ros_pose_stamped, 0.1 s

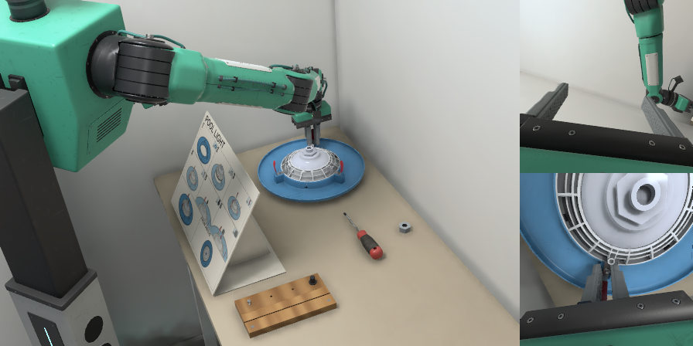R 715 -282 49, 0 0 -100, -73 68 0, 13. L 412 -59 407, 57 -78 27, 14 -23 -96, 110. Base. Camera -864 -1083 1202, 69 44 -58, 47 -88 -10
right_pose: {position: {x: 0.7149, y: -0.2822, z: 0.0488}, orientation: {x: -0.399, y: 0.917, z: -0.001, w: 0.001}}
right_gripper: {position: 0.0133}
left_pose: {position: {x: 0.4119, y: -0.0589, z: 0.4071}, orientation: {x: -0.195, y: 0.574, z: -0.758, w: 0.240}}
left_gripper: {position: 0.1100}
base: {forward: 0.0000, left: 0.0000, turn_left: 0.000}

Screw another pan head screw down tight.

right_pose: {position: {x: 0.7153, y: -0.2824, z: 0.0483}, orientation: {x: -0.353, y: 0.936, z: 0.000, w: 0.000}}
right_gripper: {position: 0.0074}
left_pose: {position: {x: 0.4124, y: -0.0589, z: 0.4068}, orientation: {x: -0.195, y: 0.574, z: -0.758, w: 0.240}}
base: {forward: -0.0001, left: 0.0000, turn_left: 0.000}
